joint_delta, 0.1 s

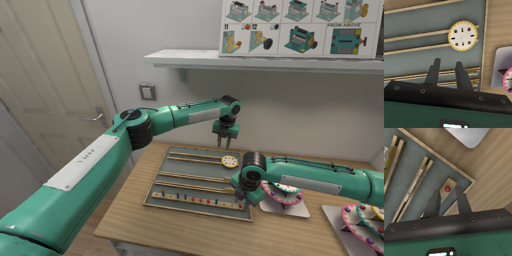R joints 80 39 -94 116 78 -84 -57, 485 -129 49, -1 0 -100, -71 -71 1, 30. L joints 91 1 -93 56 93 -88 37, 704 -53 148, -1 0 -100, -31 -95 0, 30. Torso joints 660. Base. Camera 145 12 610, 82 13 -55, 15 -99 0

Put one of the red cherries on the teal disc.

R487498493494484510499500 L500500500500500500500500 B500500500
